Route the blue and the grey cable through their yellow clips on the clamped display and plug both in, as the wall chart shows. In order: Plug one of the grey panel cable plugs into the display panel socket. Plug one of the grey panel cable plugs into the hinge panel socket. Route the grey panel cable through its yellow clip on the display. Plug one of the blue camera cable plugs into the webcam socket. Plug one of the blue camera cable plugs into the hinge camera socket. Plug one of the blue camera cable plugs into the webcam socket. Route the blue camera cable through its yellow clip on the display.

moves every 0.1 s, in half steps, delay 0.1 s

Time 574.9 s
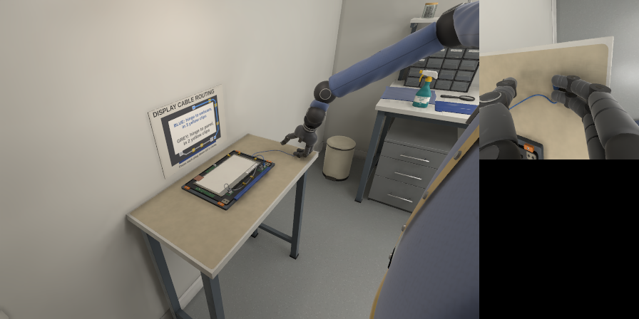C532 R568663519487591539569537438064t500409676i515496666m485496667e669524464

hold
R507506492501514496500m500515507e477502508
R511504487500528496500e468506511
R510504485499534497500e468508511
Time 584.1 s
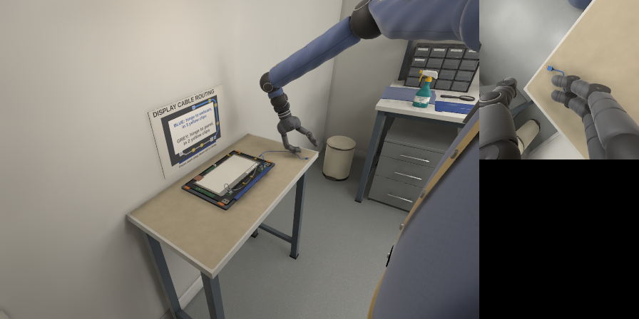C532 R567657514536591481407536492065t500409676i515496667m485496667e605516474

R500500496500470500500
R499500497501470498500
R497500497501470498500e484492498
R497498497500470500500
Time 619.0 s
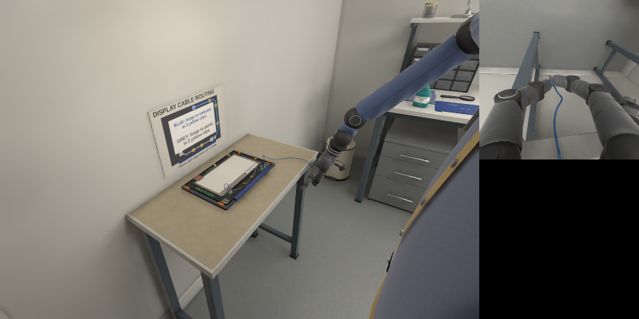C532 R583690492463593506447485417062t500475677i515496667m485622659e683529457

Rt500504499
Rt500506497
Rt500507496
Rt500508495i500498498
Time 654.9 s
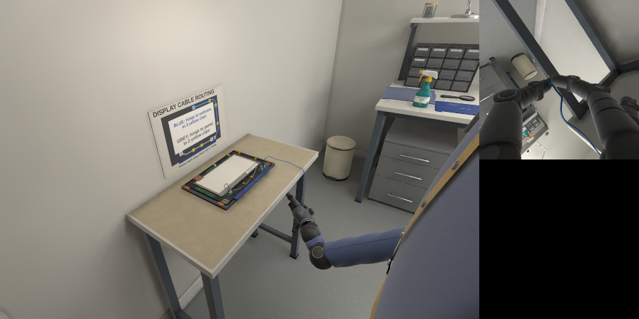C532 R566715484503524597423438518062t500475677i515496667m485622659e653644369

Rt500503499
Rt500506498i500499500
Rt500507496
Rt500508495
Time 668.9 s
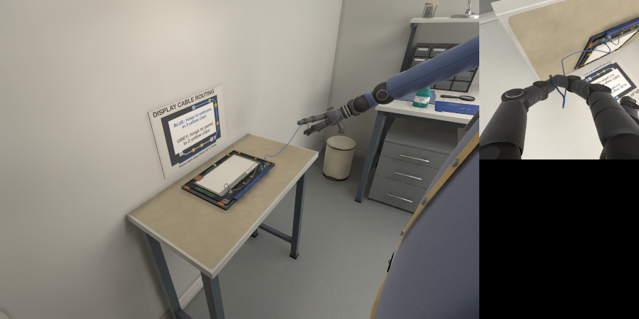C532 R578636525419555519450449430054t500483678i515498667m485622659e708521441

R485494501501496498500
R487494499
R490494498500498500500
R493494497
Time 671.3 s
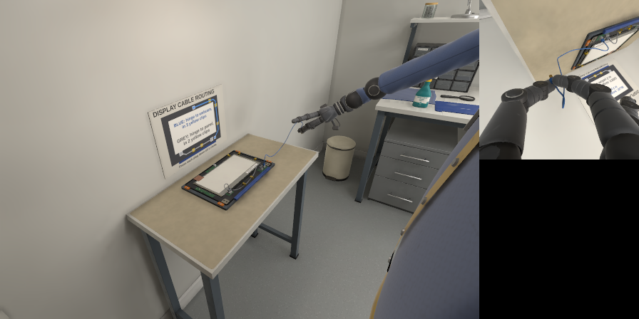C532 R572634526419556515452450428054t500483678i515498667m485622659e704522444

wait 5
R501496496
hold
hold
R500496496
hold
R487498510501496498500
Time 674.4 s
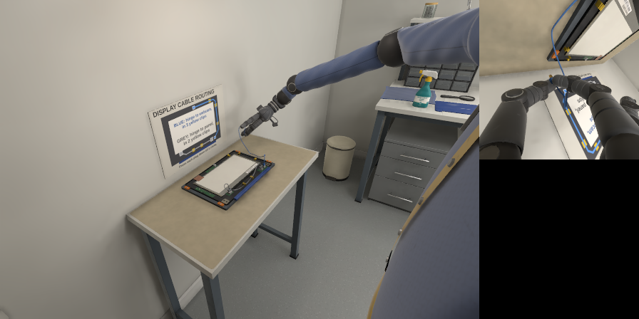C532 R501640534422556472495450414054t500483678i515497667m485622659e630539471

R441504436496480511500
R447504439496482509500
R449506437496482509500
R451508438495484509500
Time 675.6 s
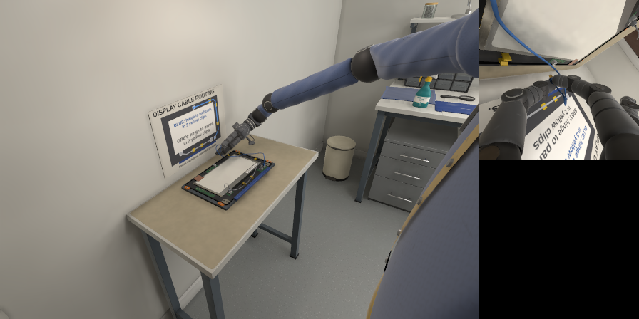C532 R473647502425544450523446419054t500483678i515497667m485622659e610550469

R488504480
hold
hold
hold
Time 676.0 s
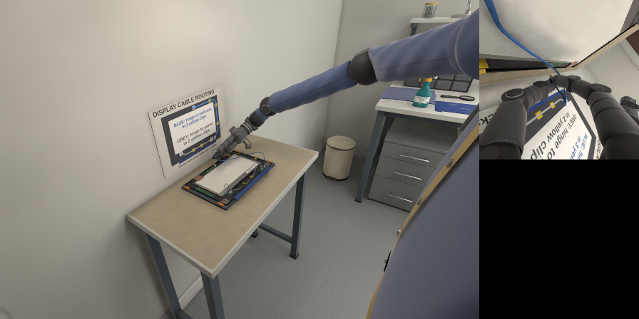C532 R470649498426544450523446419054t500483678i515497667m485622659e609552469

hold
R496502494
R492508493
R490512492
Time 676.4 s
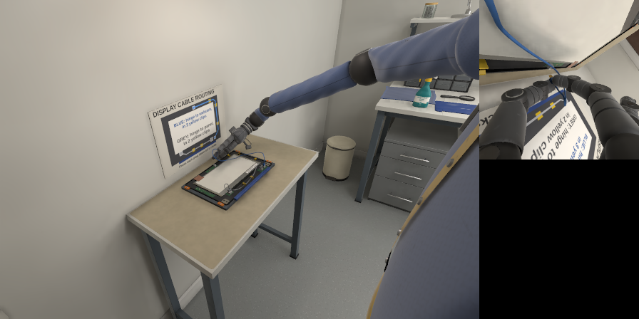C532 R469650497426544450523446419054t500483678i515497667m485622659e609552469

R493512495
R494510493
R496508494
R498506495
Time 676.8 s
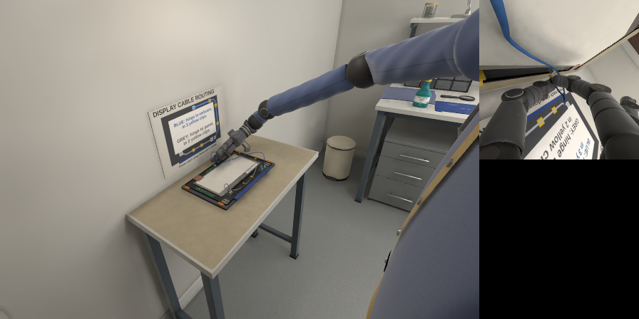C532 R468653497426544450523446419054t500483678i515497667m485622659e607554468

R500506496
hold
R499498497
hold
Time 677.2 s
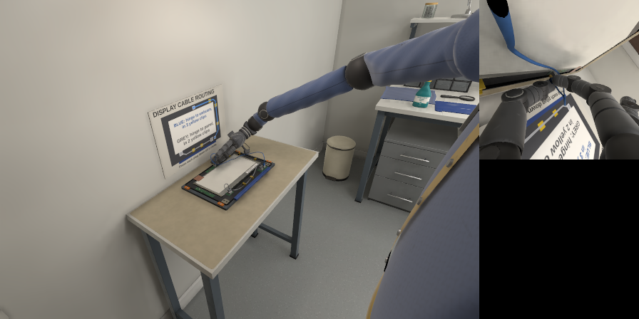C532 R467655497425544450523446419054t500483678i515497667m485622659e606556467

hold
hold
hold
R500494496
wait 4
R500496496
hold
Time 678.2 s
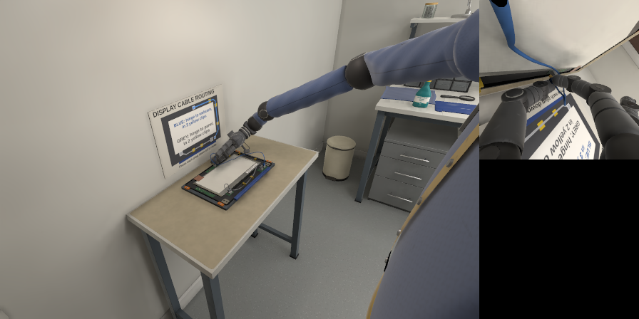C532 R467654497425544450523446419054t500483678i515497667m485622659e606555467

hold
hold
R500498496
hold
R500496496
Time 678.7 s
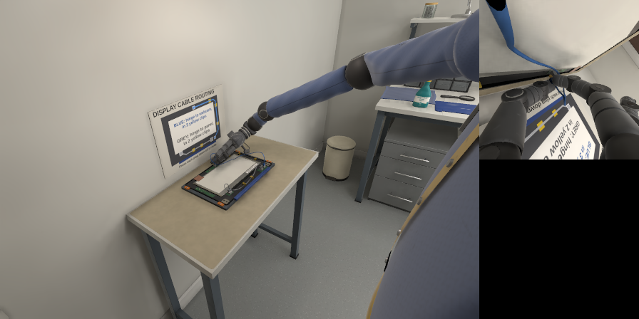C532 R467655496425544450523446419054t500483678i515497667m485622659e606555467

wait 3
R500496496
hold
R500496496
hold
hold
R500496496
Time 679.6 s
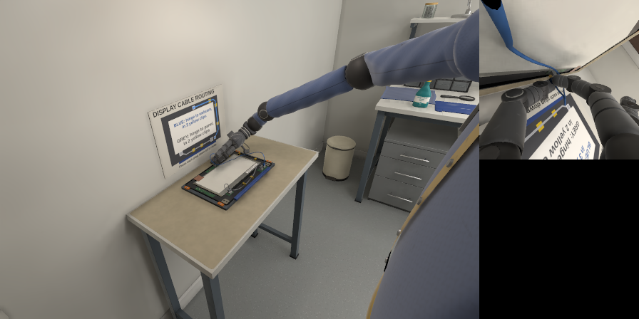C532 R467655496425544450523446419054t500483678i515497667m485622659e606555467

R498496495
hold
hold
hold
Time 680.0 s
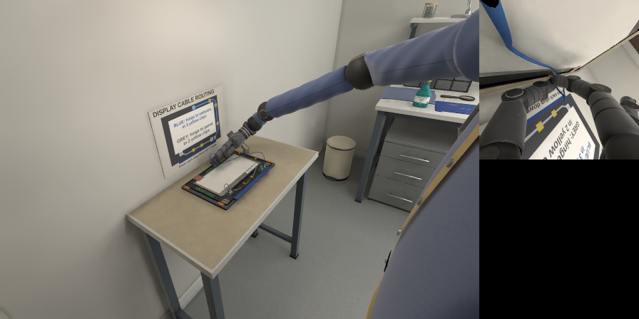C532 R467654496425544450523446419054t500483678i515497667m485622659e606555467

R501494498
R501490498
R500488496
R498486493
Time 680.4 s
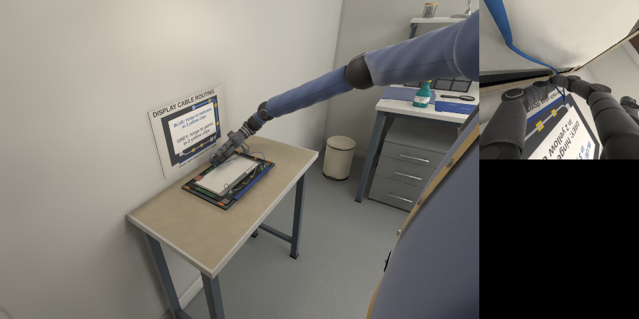C532 R467654496425544450523446419054t500483678i515497667m485622659e606555467

R497490492e489496500
R497492490
R497496490
R498498493
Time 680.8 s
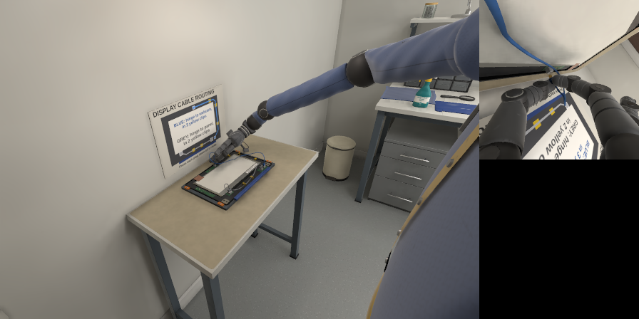C532 R466652495426544450523446419054t500483678i515497667m485622659e607553468

hold
R500498496
hold
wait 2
R501498498497500501500
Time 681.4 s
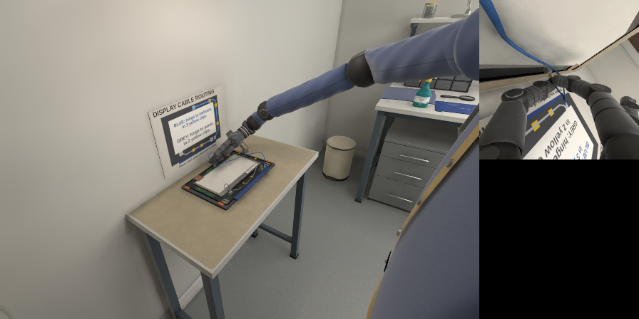C532 R466653494425544450523446419054t500483678i515497667m485622659e607553468

R501498498497500503500
R501498496494500504500
R501498496494500504500
R501498498497500503500
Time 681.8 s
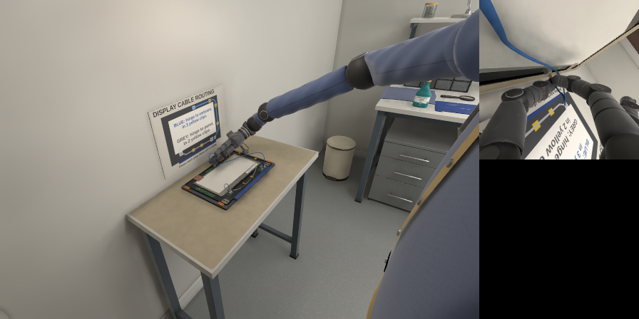C532 R466653494425541448524444421054t500483678i515497667m485622659e606555467

hold
hold
hold
R500496496506500502500
R500496494511500504500
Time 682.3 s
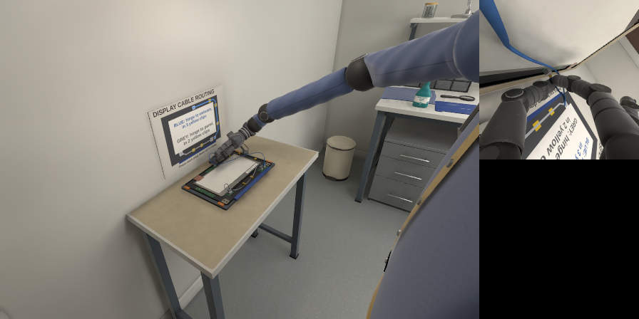C532 R466653494424540448525444421054t500483678i515497667m485622659e606557467

hold
hold
hold
hold
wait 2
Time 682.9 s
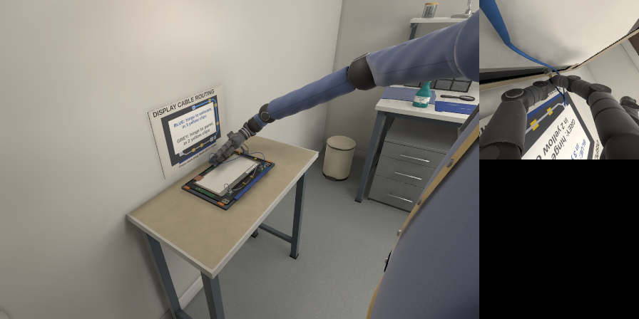C532 R466653494424541450526448419054t500483678i515497667m485622659e608556467

R501498496
hold
R501498498
hold
hold
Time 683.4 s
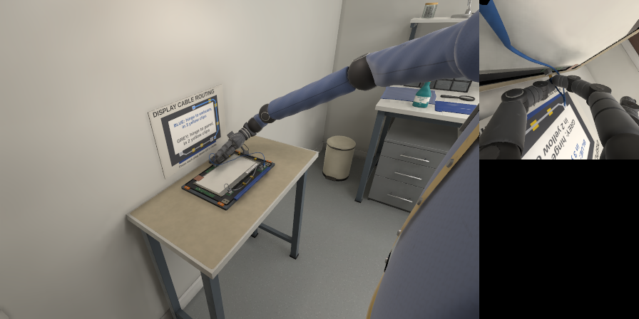C532 R466653494424541450526448419054t500483678i515497667m485622659e608556467

R501498498
hold
R501498498
R501498498
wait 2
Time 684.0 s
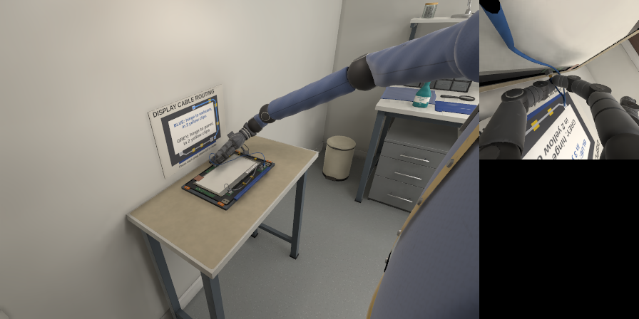C532 R466653494424541450526448419054t500483678i515497667m485622659e608556467

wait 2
R501500498
hold
R499500497
hold
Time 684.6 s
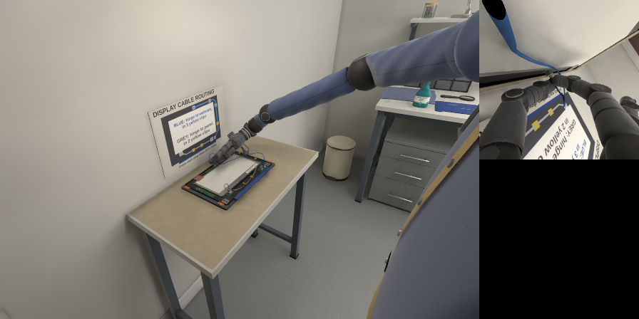C532 R466654494424540450526448419054t500483678i515497667m485622659e608556467

hold
hold
R501498496
R501496496
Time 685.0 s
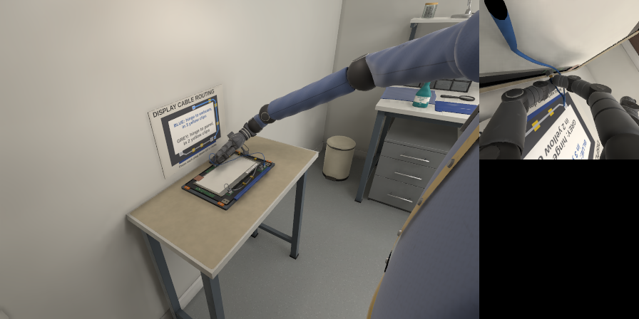C532 R466654494424541450525448419054t500483678i515498667m485622659e607556467

R500494496
hold
R500496496
R500498496
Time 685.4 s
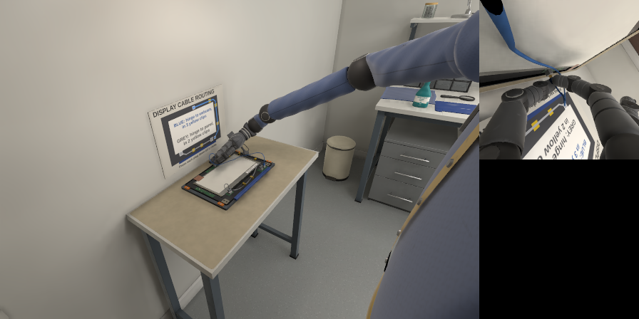C532 R466654494424541450525448419054t500483678i515497667m485622659e608556467

hold
hold
hold
hold
R499500497
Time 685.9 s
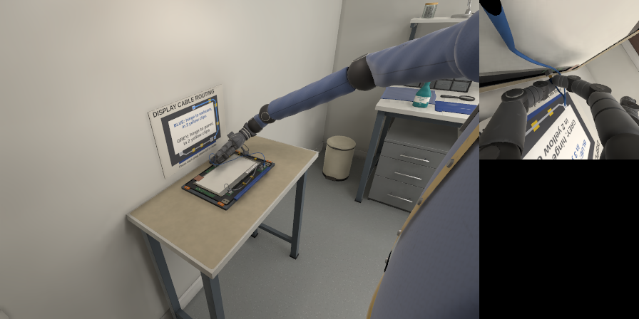C532 R466654494424541450525448419054t500483678i515497667m485622659e608556467

hold
R500500496
R500500496
hold
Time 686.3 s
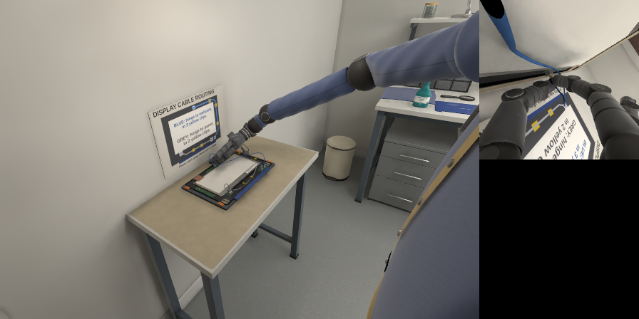C532 R466654494424541450526448419054t500483678i515497667m485622659e608556467

hold
hold
R500502496
hold
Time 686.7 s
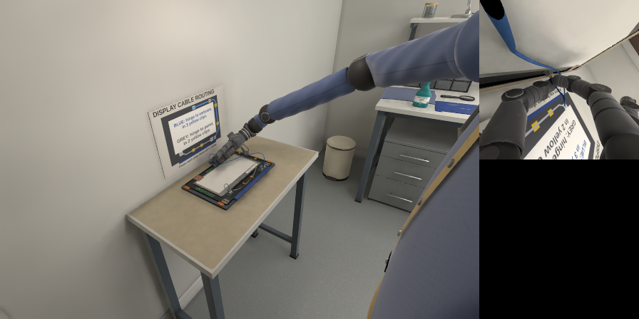C532 R466654494424541450526448419054t500484678i515497667m485622659e607557467

R500502496
hold
hold
hold
R501502496
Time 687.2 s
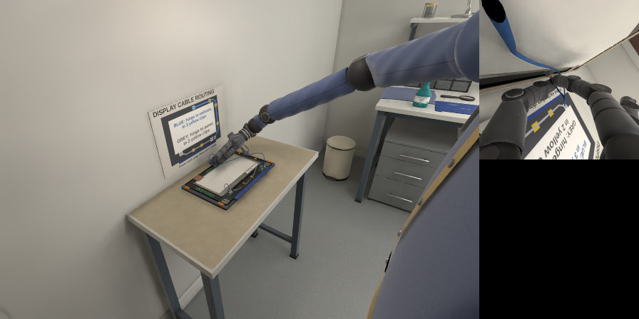C532 R466654494424541450526448419054t500484678i515497667m485622659e607557467

R501504496
hold
hold
hold
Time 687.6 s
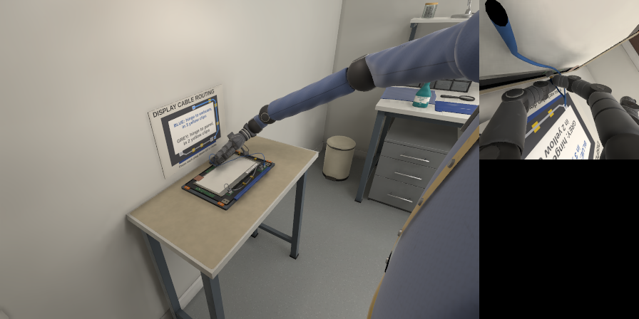C532 R466654494424541450526448419054t500484678i515498667m485622659e607557467

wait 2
R500504496
hold
R500506496
hold
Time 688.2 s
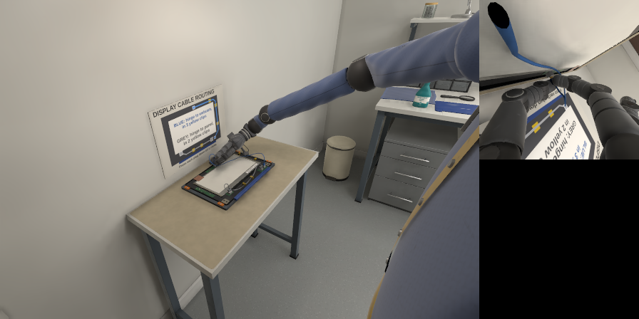C532 R466655494424541450526448419054t500484678i515498667m485622659e607557467

hold
R501504496
hold
hold
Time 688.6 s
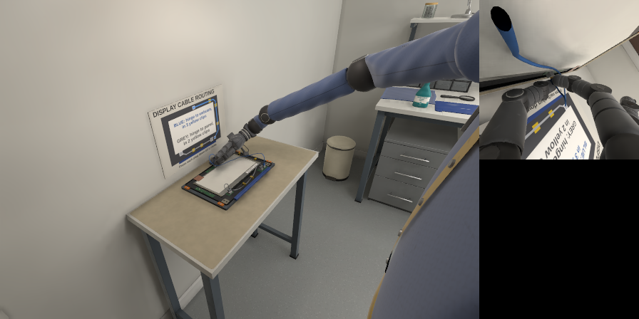C532 R466655494424541450526448419053t500484678i515498667m485622659e607557467

R501506496
R501508496
hold
Ri500497500
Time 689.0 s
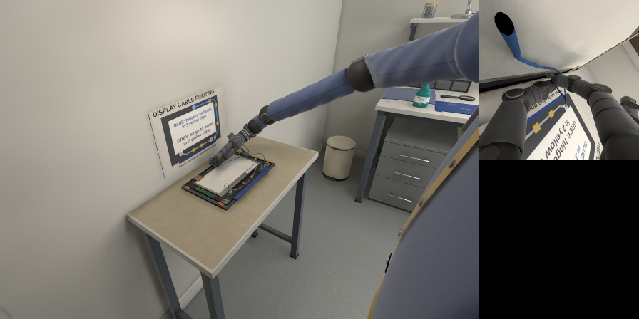C532 R466655494424541450526448419053t500484678i515498667m485622659e607558467

Ri500496500
Ri500494500
Ri500491499
Ri500489497
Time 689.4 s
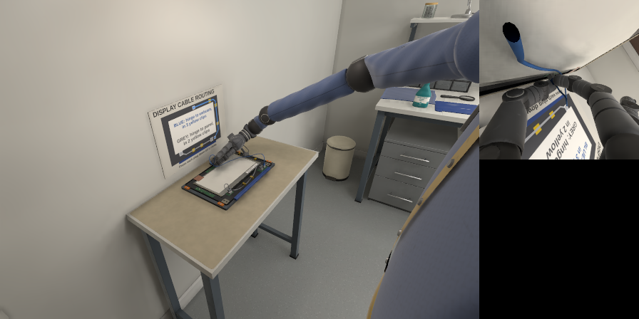C532 R466656494424541450526448419054t500485678i515499668m485622659e607558467

Ri500487495
hold
R499504497
hold
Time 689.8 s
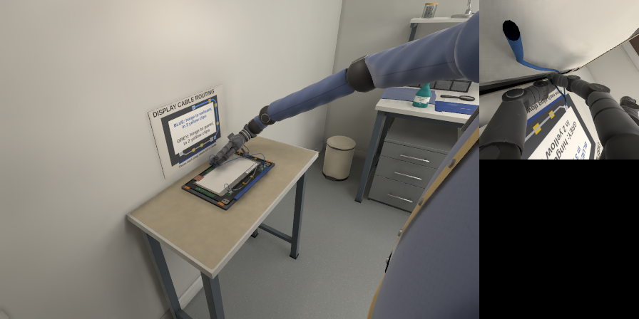C532 R466655494424541450526448419054t500484678i515497669m485622659e607557467

hold
hold
R500502496
R500500496
R499498497
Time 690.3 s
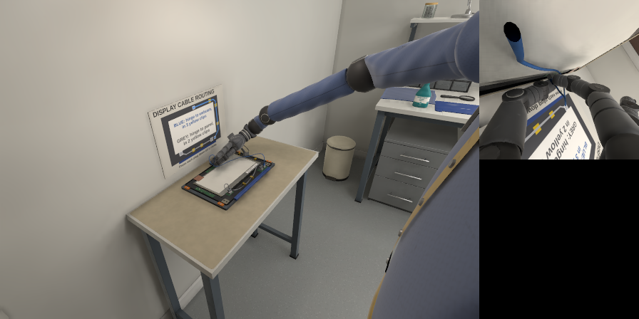C532 R466655494424541450526448419054t500483678i515497669m485622659e607558467

R499496497
hold
hold
hold
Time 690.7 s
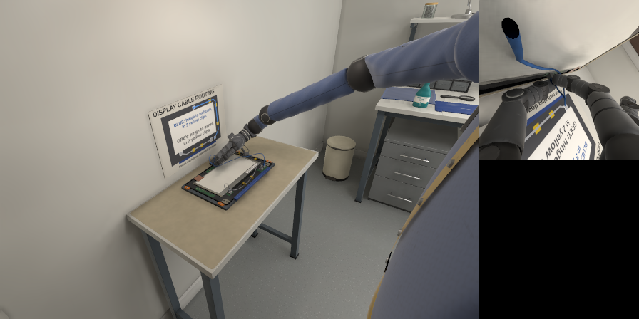C532 R466655494424541450525447419054t500483678i515497669m485622659e607557467

R499496497
R499494497
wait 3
R499496497
hold
hold
Rt500485499i500511507
Rt500487498i500515508
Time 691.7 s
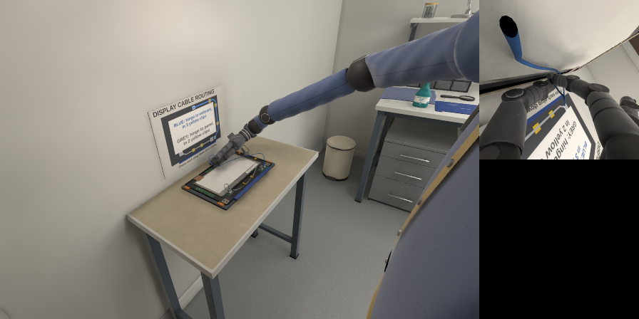C532 R467655494424541450525447419055t500482678i515497669m485622659e607557467

Rt500489496i500520509
Rt500493499i500517507
Rt500501501i500506504
Rt500505502i500498501
